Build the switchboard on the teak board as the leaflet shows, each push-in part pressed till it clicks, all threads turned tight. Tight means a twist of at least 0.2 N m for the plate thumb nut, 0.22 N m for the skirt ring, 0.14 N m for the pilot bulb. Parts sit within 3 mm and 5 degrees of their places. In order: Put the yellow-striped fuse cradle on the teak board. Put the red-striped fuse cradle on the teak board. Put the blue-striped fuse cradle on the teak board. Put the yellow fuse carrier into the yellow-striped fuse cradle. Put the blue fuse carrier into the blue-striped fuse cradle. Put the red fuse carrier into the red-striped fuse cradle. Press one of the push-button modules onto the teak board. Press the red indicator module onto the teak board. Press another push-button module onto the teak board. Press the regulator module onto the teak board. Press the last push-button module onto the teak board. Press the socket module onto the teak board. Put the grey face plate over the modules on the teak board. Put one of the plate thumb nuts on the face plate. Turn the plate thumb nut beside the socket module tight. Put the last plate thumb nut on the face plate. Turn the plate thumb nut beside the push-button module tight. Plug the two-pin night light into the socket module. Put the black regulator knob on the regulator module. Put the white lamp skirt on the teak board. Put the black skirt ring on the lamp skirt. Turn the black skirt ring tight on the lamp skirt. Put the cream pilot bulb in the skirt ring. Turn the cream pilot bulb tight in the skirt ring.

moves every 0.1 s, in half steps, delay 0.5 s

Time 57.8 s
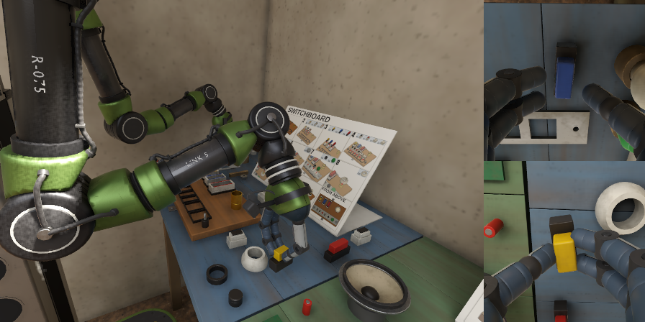C521 R523580346503600501445501584010t500487645i512513647m488514646e438548323 L482585513500600500593500538029t500523645i512477646m488477647e411547442

R464490569571516468500
R468496560579518480500
R469498554581518488500
R471500546581520497500
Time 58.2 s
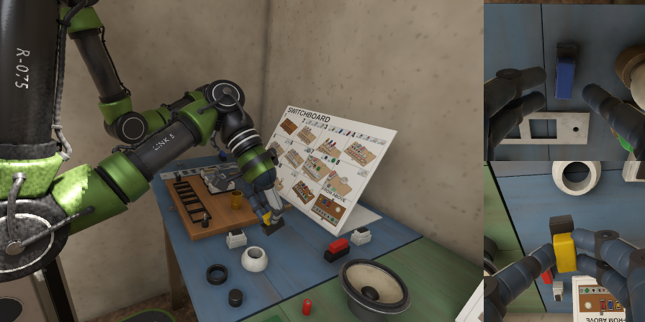C521 R517569359534593510455507589010t500487645i512513647m488514646e433545309 L482585513500600500593500538029t500523645i512477646m488477647e411547442

R474502541581520506500
R479502534579520516500
R482502531577522524500
R484502528574524531500
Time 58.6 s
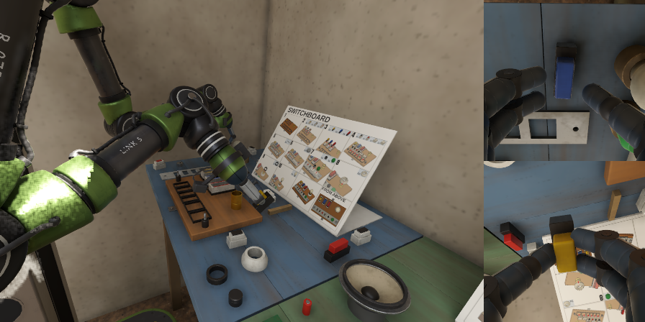C521 R512566371556575536462484591010t500487645i512513647m488514646e434540293 L482585513500600500593500538029t500523645i512477646m488477647e411547442

R485502526571524537500
R486500524568526542500
R486500524565526545500
R486498524560528549500
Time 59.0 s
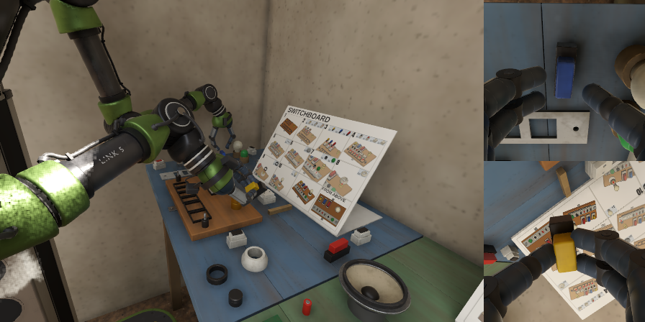C521 R508566379561553558472446579010t500487645i512513647m488514646e431534284 L482585513500600500593500538029t500523645i512477646m488477647e411547442

R487498523555526551500
R492498516539518539500
hold
R498500504509502509500
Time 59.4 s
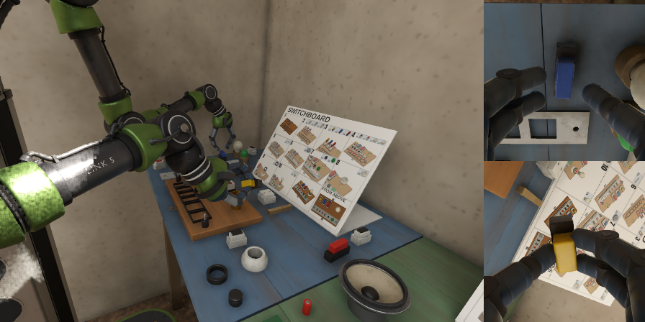C521 R506566384562539568494416554010t500487645i512513647m488514646e423531283 L482585513500600500593500538029t500523645i512477646m488477647e411547442

hold
hold
Ri500477488m500478489
R496498503506504510500
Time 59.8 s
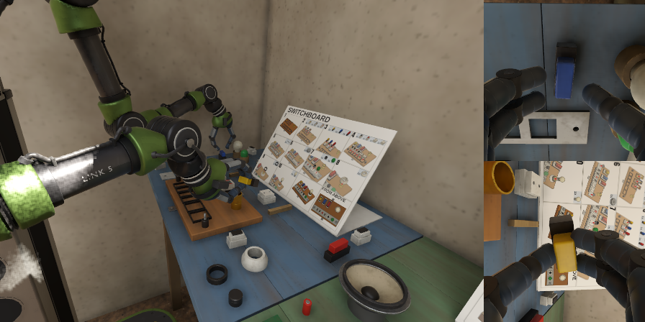C521 R504566388562534570524406525010t500487645i512513647m488514646e417531288 L482585513500600500593500538029t500523645i512477646m488477647e411547442

R493498510519512529500
R489496519529520550500
R488496525536526562500t500524488i500476488
R487496527533526569500
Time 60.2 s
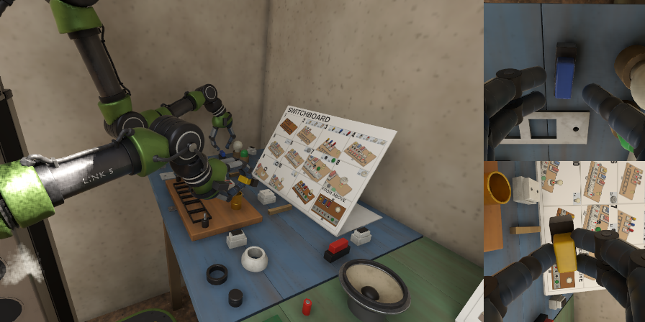C521 R504566388562534571528406521010t500487645i512513647m488514646e415531289 L482585513500600500593500538029t500523645i512477646m488477647e411547442

R486496529529526572500
R486494533523524576500
R484494537516524577500
R484494541509522578500
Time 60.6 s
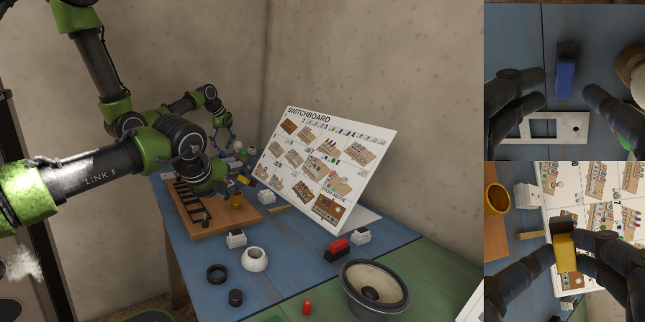C521 R503566390561536570540409512010t500487645i512513646m488514646e415532292 L482585513500600500593500538029t500523645i512477646m488477647e411547442

R483494545500522578500
R479492552491522578500
R475492561483522576500
R471492573473522574500
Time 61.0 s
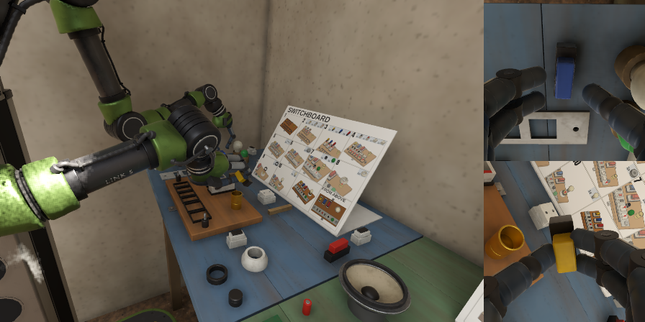C521 R501566394556547568572431489010t500487645i512513646m488514646e416536300 L482585513500600500593500538029t500523645i512477646m488477647e411547442

R466492584463524567500
R460492596451526559500
R456492605441530547500
R453492611436534536500
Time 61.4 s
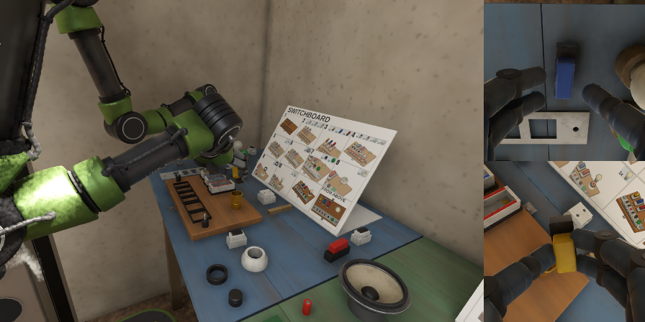C521 R498565402540566563592468476010t500487645i512513646m488514646e427544309 L482585513500600500593500538029t500523645i512477646m488477647e411547442

R451494614435540524500
R449498613443548517500
R449504609456558512500
R450510603472568507500
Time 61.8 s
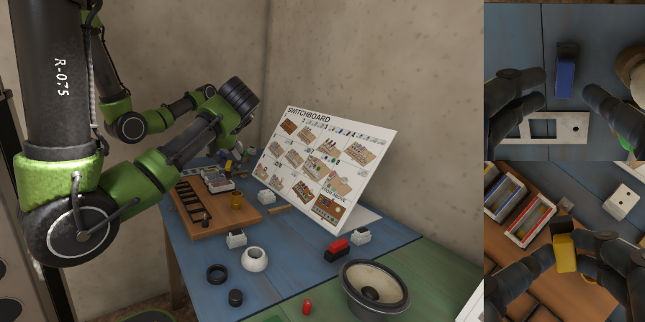C521 R493565414518587545594499466010t500487645i512513646m488514646e447549323 L482585513500600500593500538029t500523645i512477646m488477647e411547442

R454520595486576502500
R459534585496574500500
R465550572500566500500
R475558552503550499500
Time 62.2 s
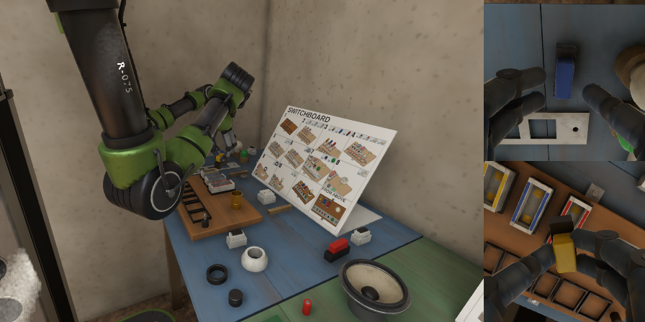C521 R486565432507599509585498447010t500487645i512513646m488514646e462548348 L482585513500600500593500538029t500523645i512477646m488477647e411547442

R485558531503532499500
R494546513
R499528502
hold
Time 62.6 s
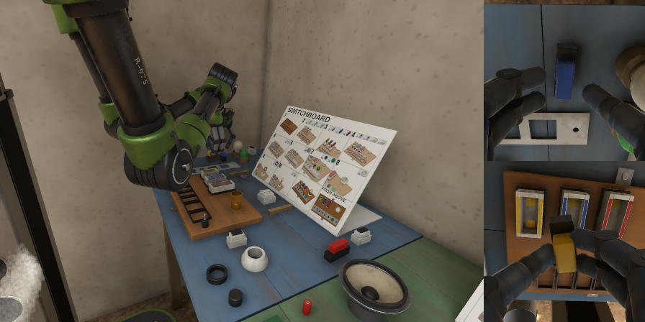C521 R478568448505600493559491420010t500487645i512513646m488514646e463545361 L482585513500600500593500538029t500523645i512477646m488477647e411547442

hold
hold
hold
hold
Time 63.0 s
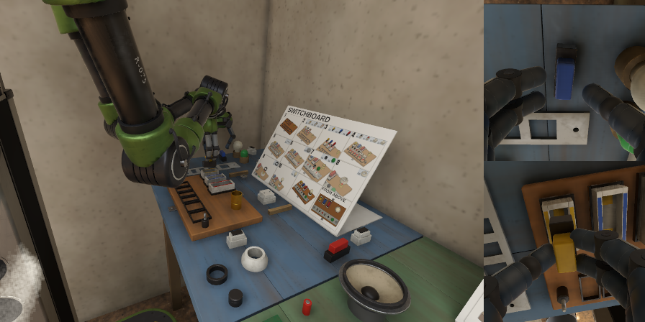C521 R475577455503600492539491409010t500487645i512513646m488514646e461544363 L482585513500600500593500538029t500523645i512477646m488477647e411547442

hold
R500498496
hold
R500498496
hold
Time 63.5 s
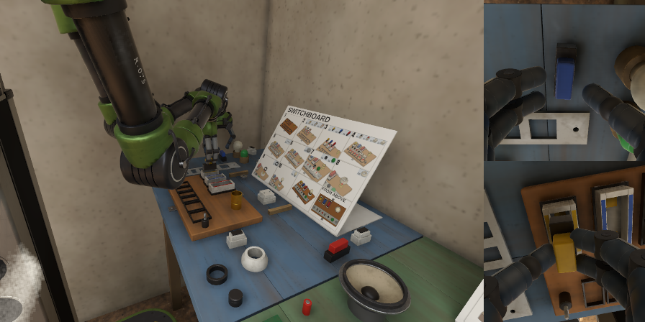C521 R475578455503600493539492408010t500487645i512513646m488514646e461545362 L482585513500600500593500538029t500523645i512477646m488477647e411547442

hold
R502498496502498501500
R502498496505496504500
R503502495506494505500
R500504496
R500508496
R499510497
R499512497
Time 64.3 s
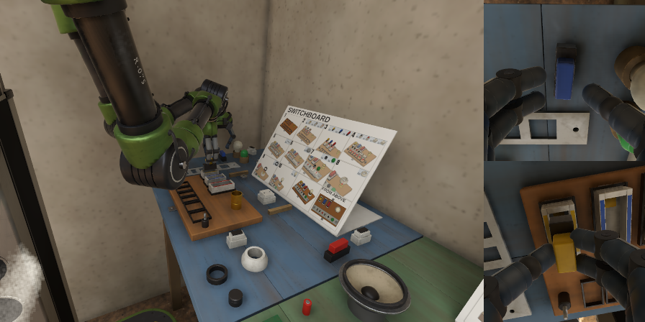C521 R475578455503600493539492408010t500487645i512513646m488514646e461545362 L482585513500600500593500538029t500523645i512477646m488477647e411547442

R499512497
R499512497
R499514497
R499514497
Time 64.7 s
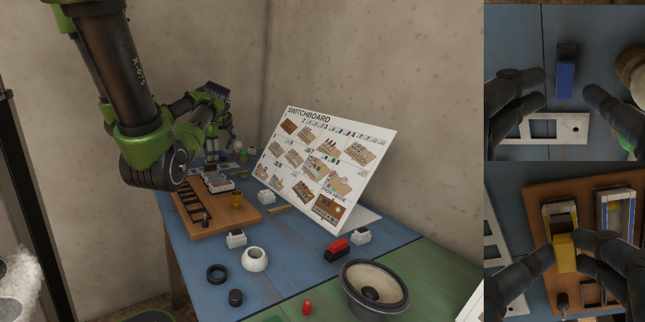C521 R475579455501600495542495409010t500487645i512513646m488514646e461545360 L482585513500600500593500538029t500523645i512477646m488477647e411547442

R500516496
R500518496
R499516497
R497518496
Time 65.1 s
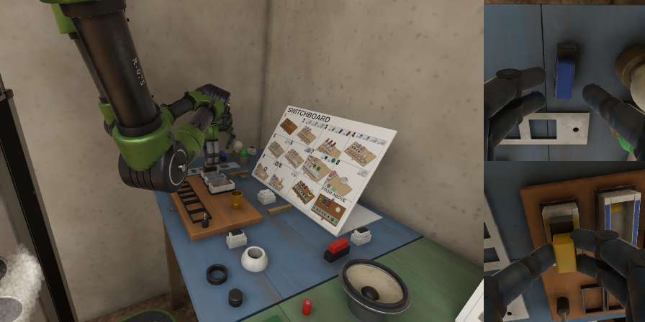C521 R475581455501600495542495409010t500487645i512513646m488514646e461545360 L482585513500600500593500538029t500523645i512477646m488477647e411547442

R498520495
R498522495t500525488m500477489
Rt500525487i500475487
hold
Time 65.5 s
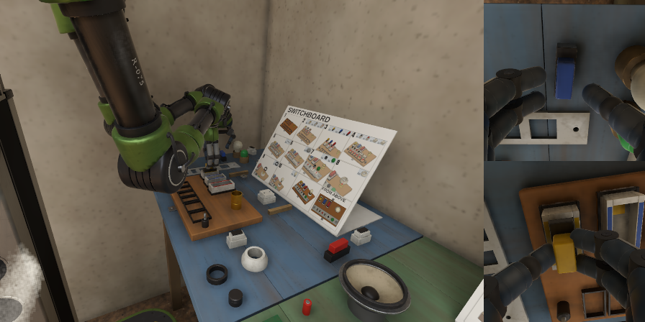C521 R475583455501600496542496409010t500487645i512513646m488514646e461545359 L482585513500600500593500538029t500523645i512477646m488477647e411547442

hold
R500508496t500526487
R500504496t500520491i500480491m500482492
R500502496t500507498i500493498m500494498
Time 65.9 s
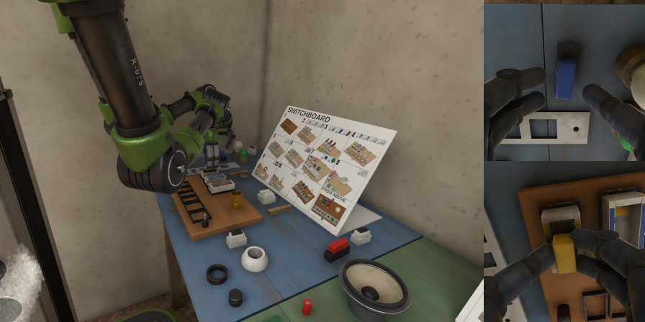C521 R475584455501600496542496409009t500487645i512513646m488514645e461545359 L482585513500600500593500538029t500523645i512477646m488477647e411547442

Rt500499500i500501500m500501500
Rt500498500i500502500m500502500
Rt500497500i500503500m500503500
R499502497t500496500i500504500m500504500
Rt500495500i500505500m500505500
Rm500502501
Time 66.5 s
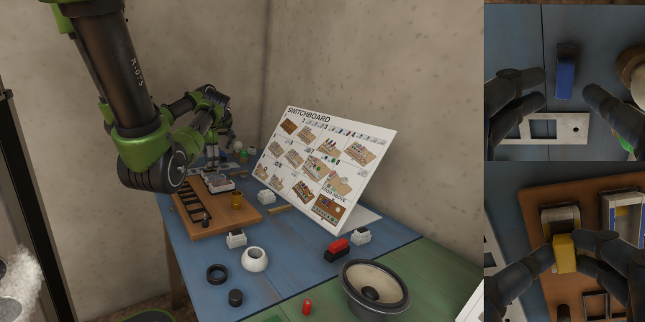C521 R475584455501600496542496409011t500486645i512514646m488514646e461546359 L482585513500600500593500538029t500523645i512477646m488477647e411547442

Rm500501501
hold
R499496497 L499500497
R499486497 L499512497
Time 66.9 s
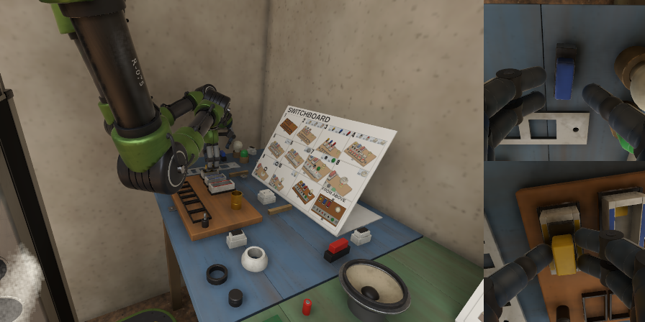C521 R475585454501600495542495409019t500482645i512517646m488518646e461546359 L482585513500600500593500538029t500523645i512477646m488477647e411547442

R502472496 L500526496500498500500
R507460490 L500536496
R517456479501500498500t500498500i500502500m500503500 L500534496t500497500i500504500m500505499
R537462456502498496500 L497524496t500496500i500505500m500506499
R557472434t500498500 Lt500496500i500505500m500506500
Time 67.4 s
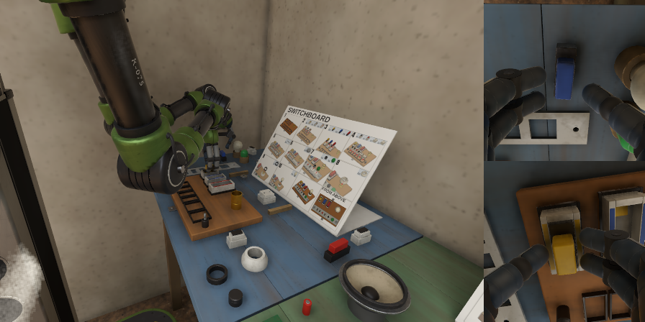C521 R475585455501600495542495409024t500479645i512520646m488520647e461546359 L482585513500600500593500538029t500523645i512477646m488477647e411547442

R575484414504496495500m500501500 Lt500496500i500505500m500505500
R585492403505496494500 Lt500496500i500505500m500504500
R592498398505496494500 Lt500496500i500505500m500505500
R593500396503496493500 Lt500496500i500505500m500505500
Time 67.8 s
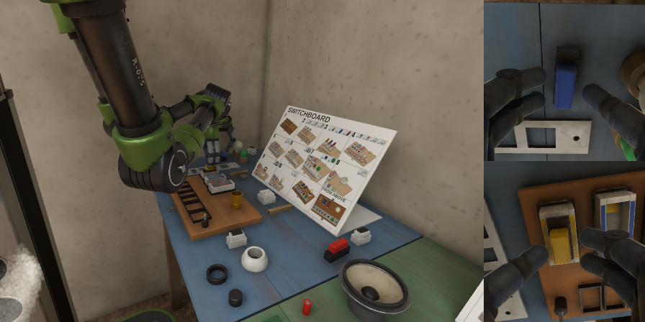C521 R476579454501600496542496409025t500478645i512521646m488520647e461545359 L482589513500600500592500538028t500523645i512478647m488478647e410548441

R593504396503496493500 L501498498t500501500i500505500m500505500
R593506396503496493500 Lt500490496i500508497m500507497
R593508396503496493500 Lt500479490i500515493m500515493
R593506396503496493500 Lt500470483i500520489m500520489
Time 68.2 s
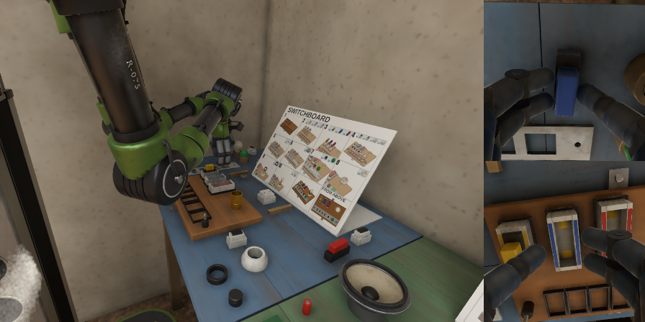C521 R487576442503600498543497410029t500477645i512522646m488523647e462547351 L482591513500600500592500538016t500518645i512484647m488485647e410548441

R592508398504496491500 Lt500472484i500521489
R590508397504496491500 Lt500473485i500522489m500522489
R590508397503496493500 Li500523489m500523489
R593506396503496493500 Lt500474487
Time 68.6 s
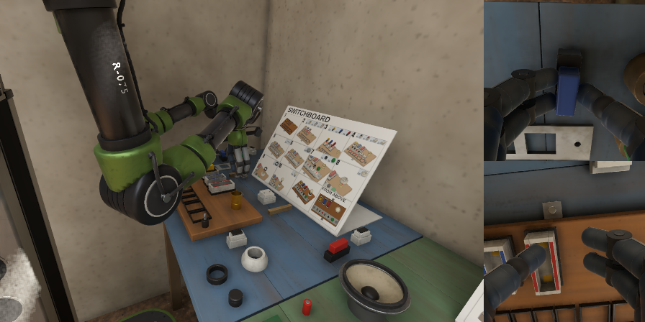C521 R502577426507600501545498411029t500477645i512522646m488523647e461549341 L482591513500600500592500538013t500517645i512488647m488488647e410548441

R593508396503496493500
R593508396503496493500
R592508398503496493500
R592508398503496493500
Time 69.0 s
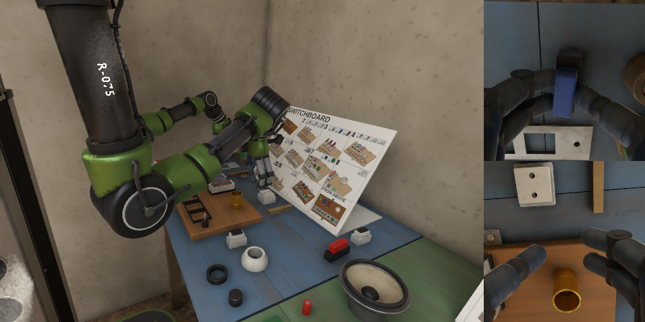C521 R517578409511599504547498412029t500477645i512522646m488523647e459550336 L482591513500600500592500538009t500514643i512487646m488487646e410548441

R592508398503496493500
R591510400503496493500
R584512405503496493500
R575514414503498493500
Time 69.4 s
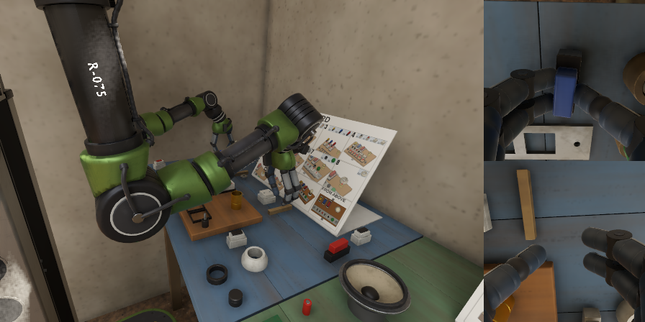C521 R532579393514599507549499413029t500477645i512522646m488523647e460550334 L482591513500600500592500538009t500514644i512487646m488487646e410548441

R559514433503498495500
R542514451502498496500
R524510474
hold
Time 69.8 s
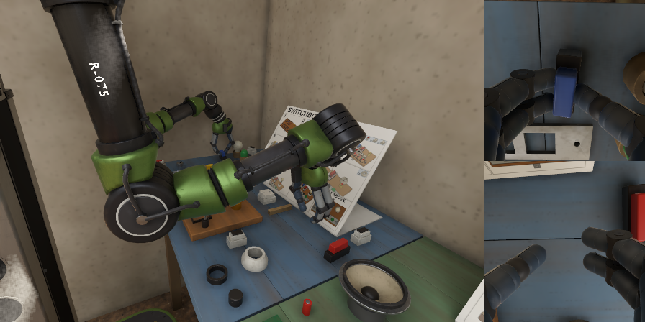C521 R547581377517598510551500414029t500477645i512522646m488523647e466549334 L482591513500600500592500538009t500514644i512487646m488487646e410548441

hold
R499498497
hold
hold
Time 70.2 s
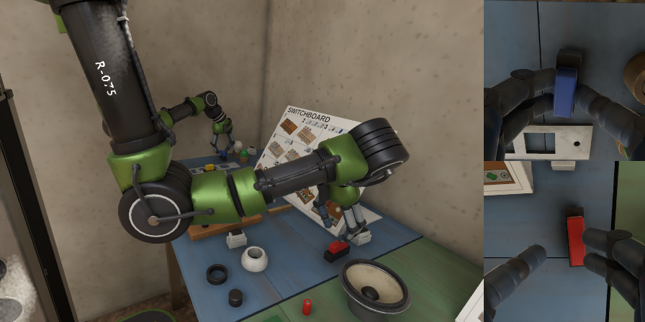C521 R558583365520597513552500415029t500477645i512522646m488523647e472548333 L482591513500600500592500538009t500514644i512487646m488487646e410548441

L499482497
L498464495500502500500
L498444481500512500500
L498436463499522502500
L498438444499534502500t500475487i500524488m500524488
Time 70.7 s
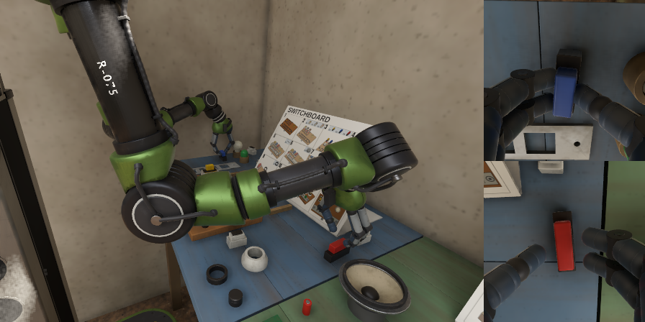C521 R559584363520597513553500415029t500477645i512522646m488523647e473548333 L482591513500600500592500538009t500514644i512487646m488487646e410548441

L499444428499542502500
L499456420499548502500
L499464415498550504500
L499472415498550504500
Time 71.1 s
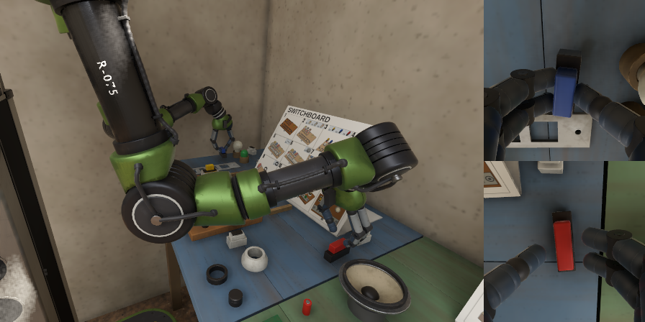C521 R559584363520597513553500415029t500477645i512522646m488523647e473548333 L482586511500600500593500536009t500514644i512487646m488487646e410548441

L499476415498550504500
L499478415499550502500
L497482414499552502500
L496484416499552502500
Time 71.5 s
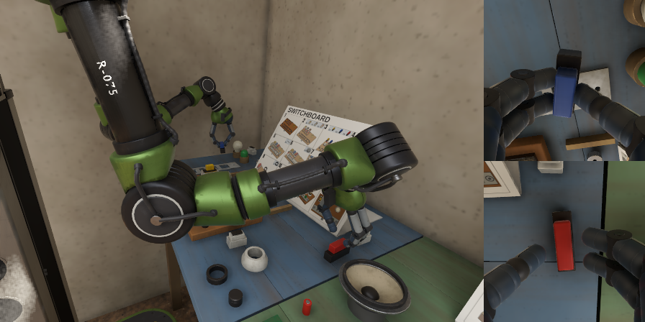C521 R559584363520597513553500415029t500477645i512522646m488523647e473548333 L482577500499600500599501513009t500514644i512487646m488487646e409548439

L499486415499552502500
L499488415501550503500
L499488415501550503500
L499490415501550503500
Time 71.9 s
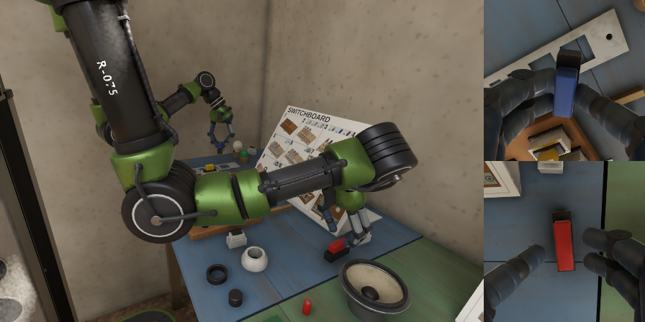C521 R559584363520597513553500415029t500477645i512522646m488523647e473548333 L482573487497600501599503486009t500514644i512487646m488487646e407549435

L499492415499550502500
L497496414499550502500
L497498414499550502500
L498502417501550503500
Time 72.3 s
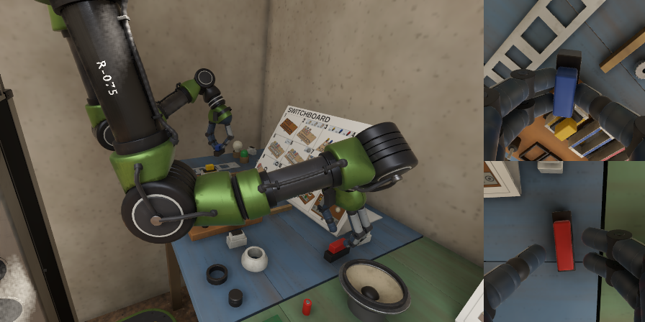C521 R559584363520597513553500415029t500477645i512522646m488523647e473548333 L482571473496600502591504458009t500514644i512487646m488487646e405549432

L497506419501550503500t500476488
L499518424501546503500
L497528434499540502500
L499538453500528500500
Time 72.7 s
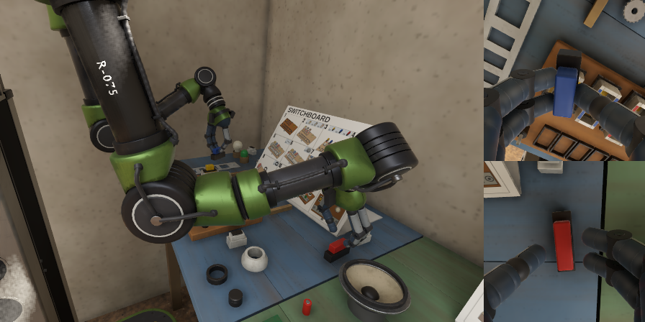C521 R559584363520597513553500415029t500477645i512522646m488523647e473548333 L482570460496600504575506435009t500514644i512487646m488487646e403550429

L498540472500516500500
L497530488
hold
hold
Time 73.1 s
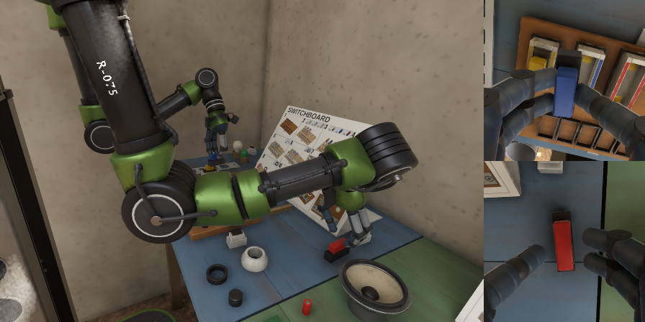C521 R559584363520597513553500415029t500477645i512522646m488523647e473548333 L482572447496600506555508417009t500514644i512487646m488487646e402550427

L498500499498500499500
hold
hold
hold
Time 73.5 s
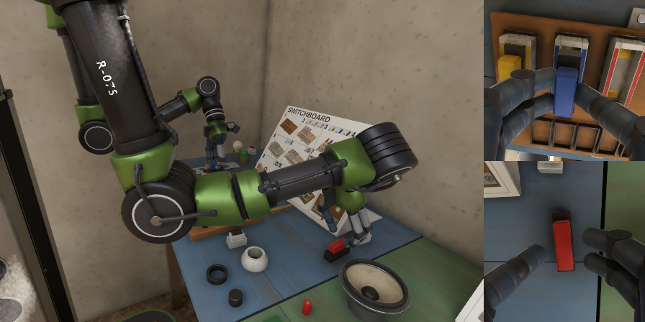C521 R559584363520597513553500415029t500477645i512522646m488523647e473548333 L482578442496600507547508412009t500514644i512487646m488487646e399550426

L497500501502502501500
L497500501502504505500
L499502502
L500504500502502505500
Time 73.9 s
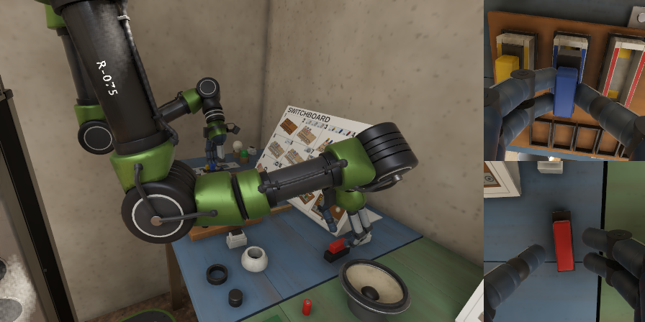C521 R559584363520597513553500415029t500477645i512522646m488523647e473548333 L482578442496600506547507412009t500514644i512487646m488487646e399550426

L498508499
L498510499t500476489i500524487m500525487
L498512499
L497514501
L497514501
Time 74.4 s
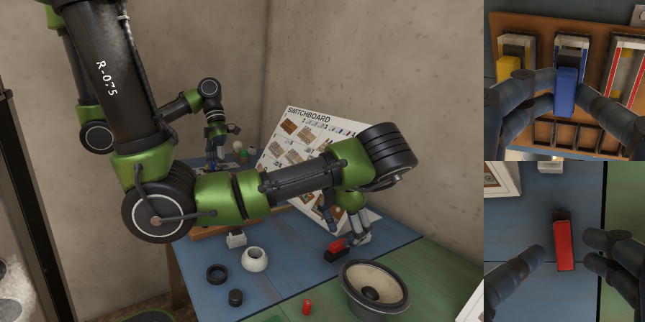C521 R559584363520597513553500415029t500477645i512522646m488523647e473548333 L482578442494600507545509411009t500514644i512487646m488487646e400550426

L497514501
L497514501
L497516501
L497516501
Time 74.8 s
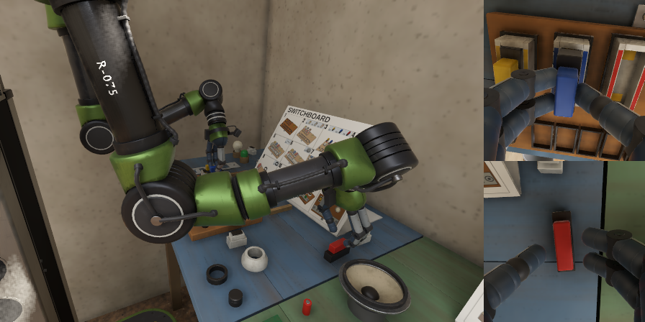C521 R559584363520597513553500415029t500477645i512522646m488523647e473548333 L482580442493599508545510411009t500515644i512488646m488488646e400550426

L497516501
L496518500
L496522500
L496522500
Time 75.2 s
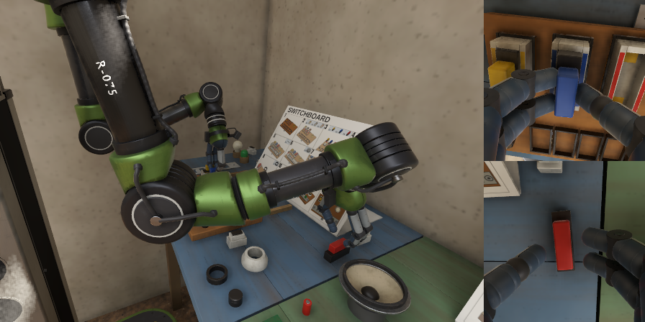C521 R559584363520597513553500415029t500477645i512522646m488523647e473548333 L482582442493599507545510411009t500515644i512488646m488488646e400550426

Lt500472485i500521490m500521490
hold
hold
L497506501
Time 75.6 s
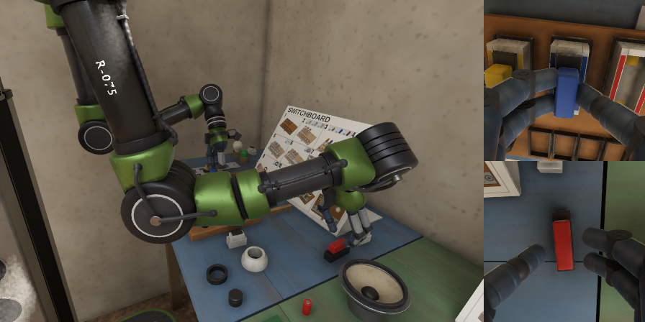C521 R559584363520597513553500415029t500477645i512522646m488523647e473548333 L482583442494600507545510411009t500515644i512488646m488488646e399550426

L497502501t500480491i500518493m500518493
L497500501t500493498i500506498m500507498
Lt500501500i500499500m500499500
Lt500502500i500498500m500498500
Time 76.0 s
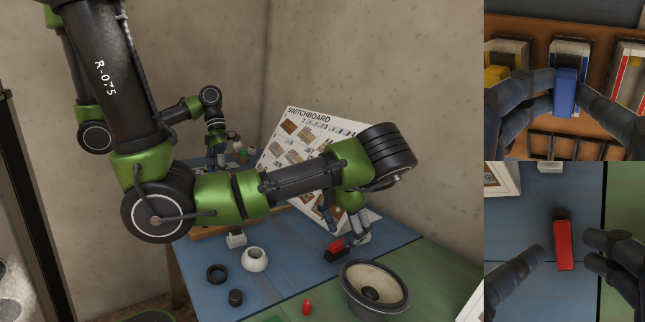C521 R559584363520597513553500415029t500477645i512522646m488523647e473548333 L482584442494600507545510411009t500513643i512487646m488487646e399550426

Lt500503500i500497500m500497500
hold
Lt500502500
hold
